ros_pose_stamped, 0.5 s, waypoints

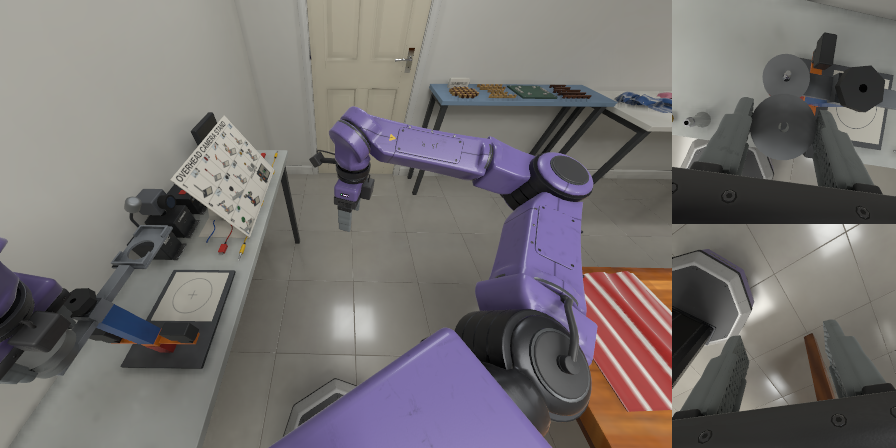R 440 -250 252, 1 0 -100, 66 -75 1, 65. L 365 267 335, 22 39 -89, 87 -49 0, 51. Base. Camera 119 -37 658, 58 -31 -75, -48 -88 0
right_pose: {position: {x: 0.4400, y: -0.2504, z: 0.2518}, orientation: {x: 0.935, y: 0.355, z: 0.003, w: 0.002}}
right_gripper: {position: 0.0646}
left_pose: {position: {x: 0.3650, y: 0.2665, z: 0.3350}, orientation: {x: -0.840, y: -0.490, z: -0.200, w: 0.117}}
left_gripper: {position: 0.0509}
base: {forward: 0.0000, left: 0.0000, turn_left: 0.000}

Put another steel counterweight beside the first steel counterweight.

right_pose: {position: {x: 0.4399, y: -0.2502, z: 0.2518}, orientation: {x: 0.935, y: 0.356, z: 0.003, w: 0.003}}
left_pose: {position: {x: 0.3794, y: 0.2929, z: 0.3350}, orientation: {x: -0.840, y: -0.490, z: -0.201, w: 0.117}}
left_gripper: {position: 0.0415}
